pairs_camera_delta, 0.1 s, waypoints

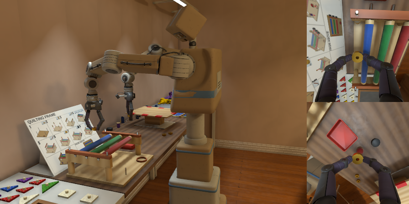R -151 79 1612, 3 98 18, -37 -16 92, 22, tips 0 -21 145, 0 18 146. L -311 136 1330, 3 98 18, 95 3 -31, 22, tips 0 19 145, 0 -20 146. Base. Camera 548, -3 -98 -18

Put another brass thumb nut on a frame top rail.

R: position x=+0 y=+0 z=-2 rotation rx=+0.1 ry=+0.6 rz=+0.1 grip=-15 thumb thumb_x=+0 thumb_y=+21 thumb_z=-9 index index_x=+0 index_y=-28 index_z=-14 | L: position x=-1 y=+0 z=+0 rotation rx=+0.0 ry=+0.0 rz=+0.0 grip=-15 thumb thumb_x=+0 thumb_y=-20 thumb_z=-9 index index_x=+0 index_y=+31 index_z=-15 | base forward=+28 left=+104 turn_left=+3.8
